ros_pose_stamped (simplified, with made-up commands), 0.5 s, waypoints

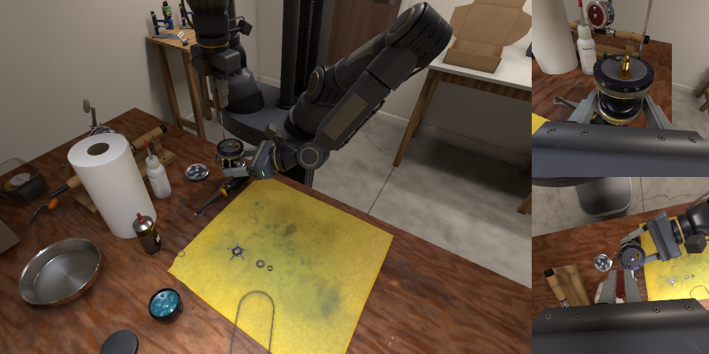R 400 66 244, 0 0 -100, 12 99 0, 11. L 412 99 72, 30 -89 -34, -95 -32 -1, 69. Base. Camera 863 514 594, -60 -41 -69, -56 83 0
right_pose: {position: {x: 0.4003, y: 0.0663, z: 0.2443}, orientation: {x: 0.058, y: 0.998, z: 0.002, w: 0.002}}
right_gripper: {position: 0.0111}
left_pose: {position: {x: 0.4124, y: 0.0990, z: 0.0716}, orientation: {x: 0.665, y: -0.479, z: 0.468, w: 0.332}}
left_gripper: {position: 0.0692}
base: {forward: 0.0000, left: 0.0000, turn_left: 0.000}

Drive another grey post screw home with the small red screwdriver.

right_pose: {position: {x: 0.4015, y: 0.0700, z: 0.2427}, orientation: {x: 0.567, y: 0.823, z: 0.004, w: -0.002}}
right_gripper: {position: 0.0000}
left_pose: {position: {x: 0.4126, y: 0.0992, z: 0.0732}, orientation: {x: 0.663, y: -0.476, z: 0.471, w: 0.336}}
left_gripper: {position: 0.0594}
base: {forward: -0.0002, left: -0.0005, turn_left: 0.000}
